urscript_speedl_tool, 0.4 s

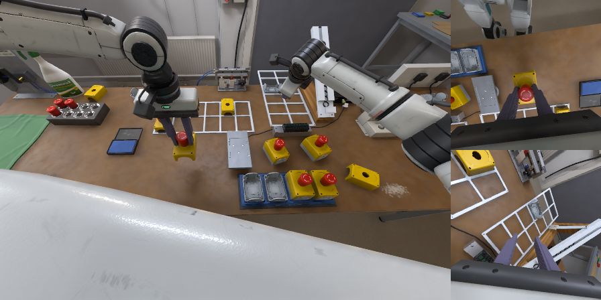R 263 390 544, 22 78 59, 54 -60 59, 46. L -128 372 274, 0 100 -1, -100 0 -4, 35. Base. Head 13 57. Camera 545, 0 84 54, 100 0 0

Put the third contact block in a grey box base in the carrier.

speedl(in_tool([-0.079, -0.127, -0.009, 0.89, -0.09, -0.93]), a=5) # right
rq_move(163) # right
speedl(in_tool([0.000, 0.000, 0.000, 0.00, 0.00, 0.00]), a=5) # left
rq_move(205) # left
set_base([0.000, 0.000, 0.000])
set_head([0.00, 0.00])
